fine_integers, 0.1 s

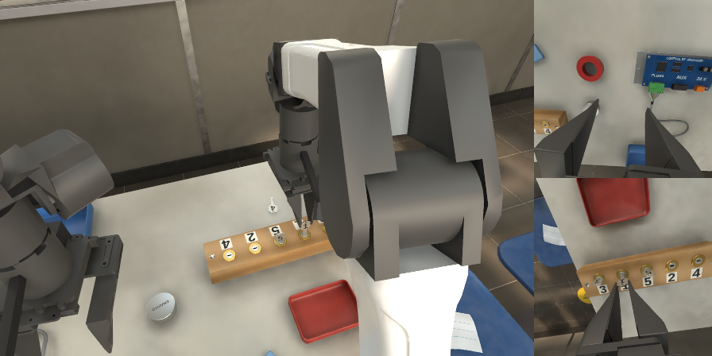R 414 -325 73, -1 0 -100, -9 100 0, 17. L 268 -5 107, 0 -1 -100, 5 100 -1, 75. Camera 84 -195 492, 72 -15 -68, -22 -97 -2
41442,-32453,7284,1352,-31322,-61,1684,26796,-523,10732,718,31356,-127,7500

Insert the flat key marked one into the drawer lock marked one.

41435,-32453,6673,1355,-31328,-67,1166,26784,-530,10728,725,31356,-125,7500
